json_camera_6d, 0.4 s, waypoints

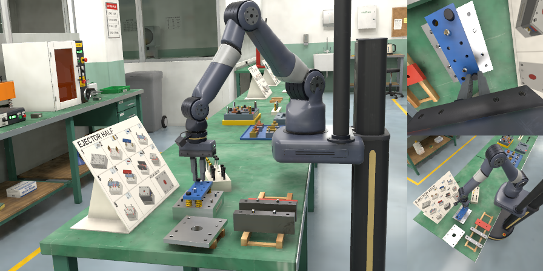R -15 134 1490, 5 98 21, -95 -2 31, 15. Base. Camera 531, -5 -98 -21
{"arm": {"position": [-0.015, 0.134, 1.490], "rotation": [-0.311, 0.215, -0.926, -0.949, -0.017, 0.315], "gripper": 0.015}, "base": [0.000, 0.000, 0.000]}

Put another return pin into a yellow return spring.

{"arm": {"position": [-0.014, 0.138, 1.491], "rotation": [-0.311, 0.215, -0.926, -0.949, -0.016, 0.315], "gripper": 0.000}, "base": [0.000, 0.000, 0.000]}
